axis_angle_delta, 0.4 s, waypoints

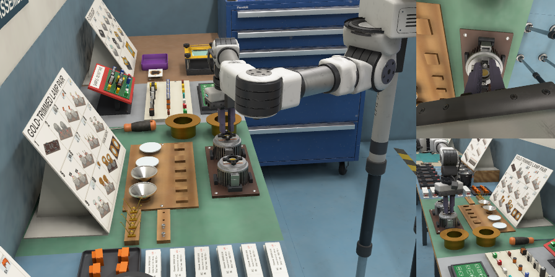R 562 -174 87, 0 1 -100, -97 -26 0, 15. Base. Camera 766 1242 741, -10 -90 -43, -99 12 -2

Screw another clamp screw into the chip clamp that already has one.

position: 0.1 0.1 0.4; rotation: 0.00 -0.01 1.00 49.7
base: 0.0 0.0 0.0
